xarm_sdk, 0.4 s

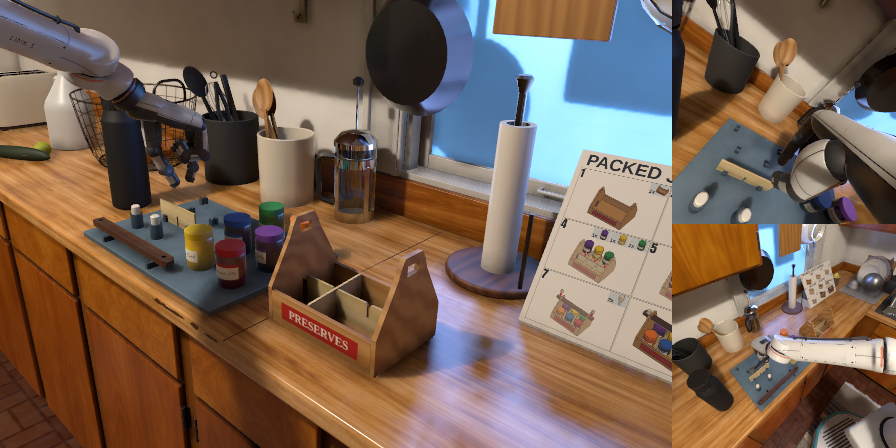R 613 436 137, 9 2 -100, 97 23 10, 2, tips 22 49 176, 22 83 178, 9 62 105, -14 57 94, -30 55 84. Base. Camera 392 -695 495, 42 82 -38, 89 -45 2
arm.set_servo_cartesian([613.1, 436.0, 137.1, 174.5, 0.3, 103.3])
arm.set_gripper_position(14)
arm.move_thumb(21.7, 49.2, 176.5)
arm.move_index(22.3, 83.4, 178.0)
arm.move_middle(9.1, 62.0, 105.3)
arm.move_ring(-13.8, 57.4, 93.6)
arm.move_little(-30.1, 55.5, 84.4)
base.move(0.0, 0.0, 0.0)

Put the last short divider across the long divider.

arm.set_servo_cartesian([612.6, 439.8, 96.9, 174.4, -0.3, 103.8])
arm.set_gripper_position(13)
arm.move_thumb(21.7, 48.8, 176.3)
arm.move_index(22.8, 83.4, 177.9)
arm.move_middle(9.1, 62.3, 105.0)
arm.move_ring(-13.8, 57.3, 92.9)
arm.move_little(-30.1, 55.8, 84.2)
base.move(0.0, 0.2, 0.0)
